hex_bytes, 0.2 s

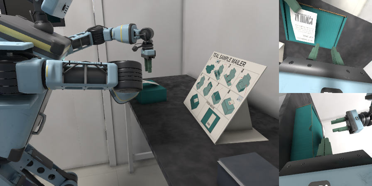R -13 300 1149, 44 5 89, 1 -100 5, 0. L 41 256 1278, 0 100 -1, -30 1 95, 40. Base. Camera 1235, -1 30 95, 100 5 0

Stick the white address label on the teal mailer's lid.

80774B806800800800FFF7F47FA805800800800A23800800800
